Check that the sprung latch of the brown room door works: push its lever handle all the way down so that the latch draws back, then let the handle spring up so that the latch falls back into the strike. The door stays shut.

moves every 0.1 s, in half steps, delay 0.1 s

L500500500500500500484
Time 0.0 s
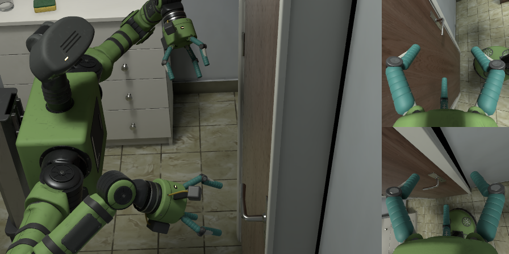C541 R496749463580556522526501403102e399746414 L486745579528560425406500465102e442760663

L501508487500496500500
L503520466501492502472
L506538439502484503500
L512552413503478505483
L516564398505472507500
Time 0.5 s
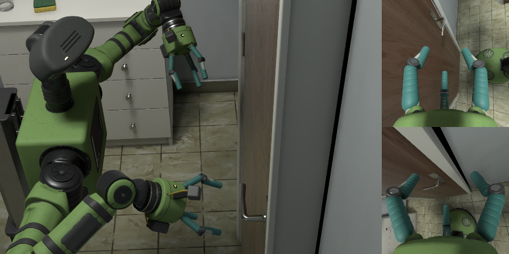C541 R496749464580556521526501403102e399746414 L487749573532561428409500459069e445760661

L518566390505468507482
L521570390505464507500
L522570392505462507482
L527570393503460508500
L531570395504458509482
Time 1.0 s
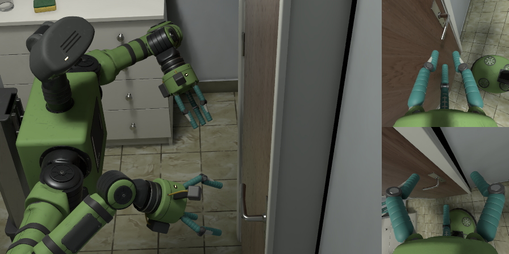C541 R496749463580556521526501403102e399746414 L491764550545566439421497438030e463761648

L537570400506458508500
L542568410506456508500
L547562421506454508500
L549558431506454508500
L550552443506460508500
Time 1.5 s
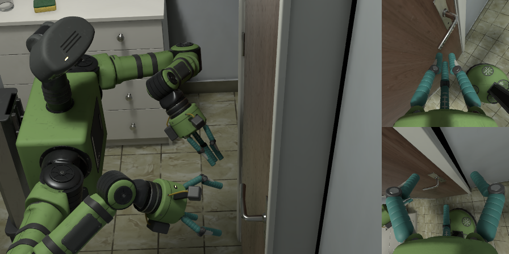C541 R496749463580556521526501403102e399746414 L500778530556571458444495417016e480762621

L549546455505470507500
L541534468502480503500
L532524483
L520512491
L510506498
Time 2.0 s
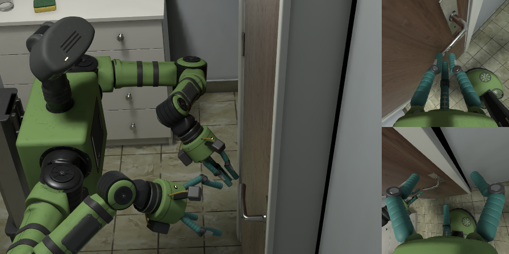C541 R496749463580556521526501403102e399746414 L508786522560574470460495408016e484764605

hold
hold
L503504500
L508520501
L516538501
L518552502
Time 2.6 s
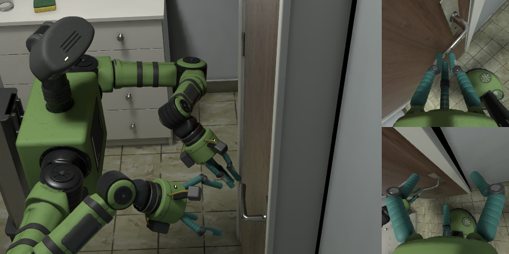C541 R496749463580556522526501403102e399746414 L510787522560574470460495408016e484765605

L517556503
L511558502
L506560501
L504570495501500502500
L505580489
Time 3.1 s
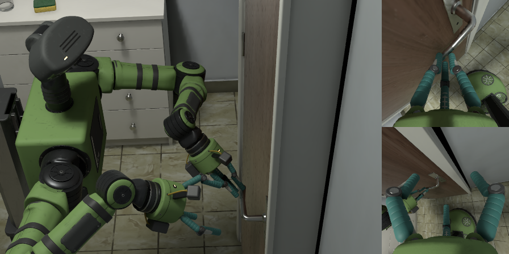C541 R496749464580556522526501403102e399746414 L512796522561573469460495408016e482771607

L509580481
L508574477
L509566474
L508556477
L509544481
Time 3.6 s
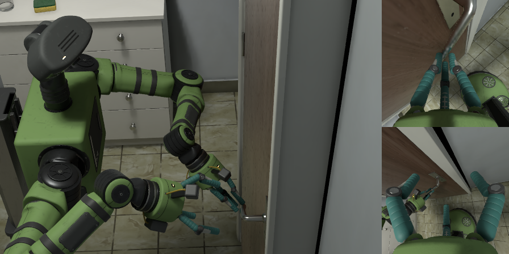C541 R495749464580556521526500403102e399746414 L512808519562572469460495408016e481778605

L507534485
hold
hold
hold
L506510498
L507494507
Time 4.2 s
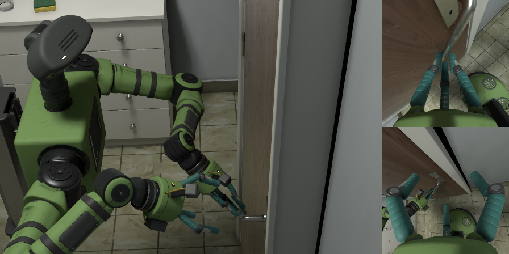C541 R495749464580556521526500403102e399746414 L512810519563572470461496408017e480779604

L507470517
L507452520501502504497e507464517
L506440513e510458510
L508436504500500503510
L507434495500500503504
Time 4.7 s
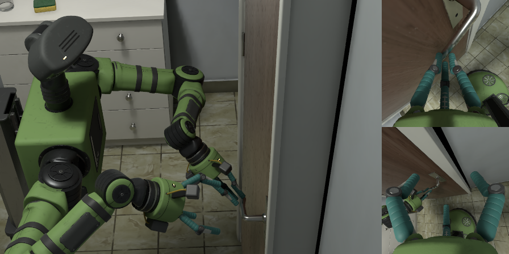C541 R496749464580556521526500403102e399746414 L512802522561573470460496408015e482774608

L503430490501500502530
L484426499
L460418513500500500540
L421420531500500500540e505448511
L396432544500500500540e502428520
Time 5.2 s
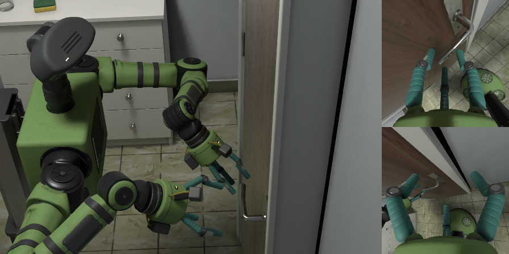C541 R497749463580557522526501403102e399746414 L511787523560574471460496408059e484765606

L384450547500500500521e498408528
L387466548e492392530
L400480541e489402522
L419488535e488418514
L447496522e492452506
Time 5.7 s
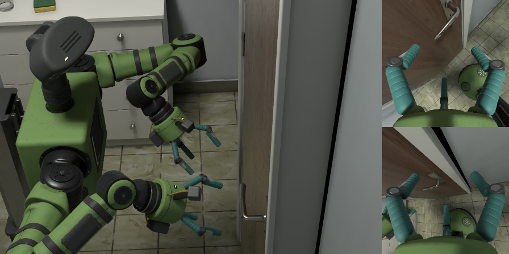C541 R496749463580556522526501403102e399746414 L488776532561573470460495408102e483747611

Le495474503
hold
hold
hold
hold
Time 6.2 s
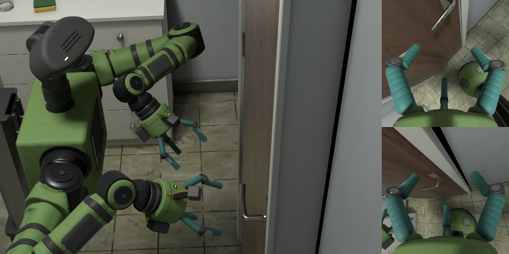C541 R496749463580556522526501403102e399746414 L482775534560574470460495408102e482740612

hold
hold
hold
hold
hold
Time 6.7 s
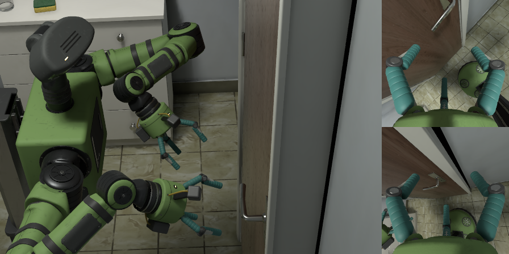C541 R496749463580556522526501403102e399746414 L482775534560574470460495408102e482740612

hold
hold
hold
hold
hold
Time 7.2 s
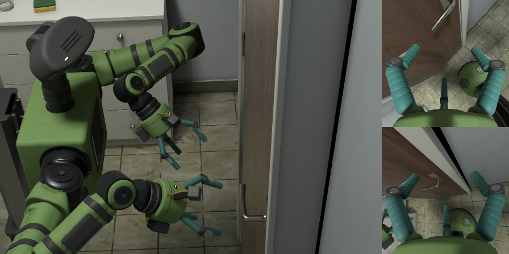C541 R496749463580556522526501403102e399746414 L482775534560574470460495408102e482740612

done
